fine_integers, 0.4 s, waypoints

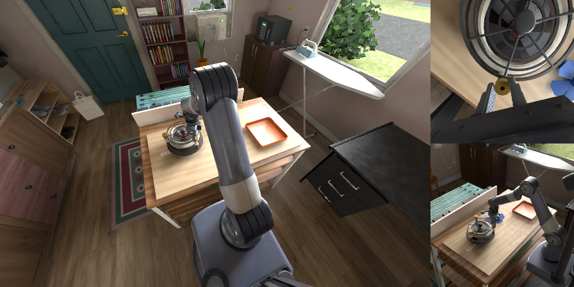R 553 34 167, 0 0 -100, 90 -44 0, 28. Base. Head -22 52. Camera 13 127 796, 57 -23 -79, -37 -93 0
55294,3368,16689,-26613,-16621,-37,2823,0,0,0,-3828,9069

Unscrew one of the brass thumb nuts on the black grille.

55020,3178,16923,-16717,-26536,-15,2049,0,-14,-3,-3799,9041
